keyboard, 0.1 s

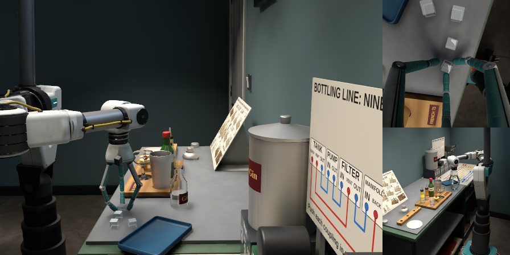R -223 450 1037, 0 100 0, -93 0 36, 33, tips 0 -23 199, 20 11 199, -20 11 199. Base. Camera 481, 0 19 98, 100 2 0

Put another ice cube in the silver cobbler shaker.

> thumb 0 1 0 index -1 -1 0 middle 2 -1 0
